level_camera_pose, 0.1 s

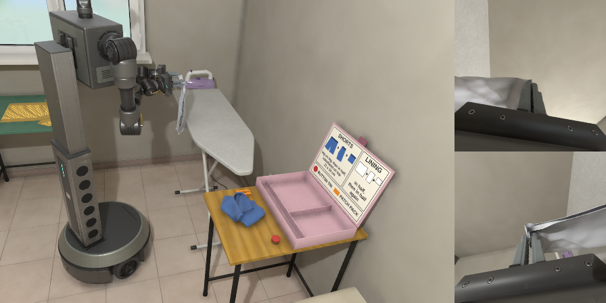R -203 696 1831, 80 1 60, 0 100 -1, 8. L -235 691 1933, 98 0 17, 0 -100 0, 2. Base. Camera 1049, 5 53 85, 100 -9 0
R449674708580501560500600499008 L441673733598500517500400500002 B500500500

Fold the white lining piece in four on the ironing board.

R454674709580501560500600499006 L446673735598500517500400500000
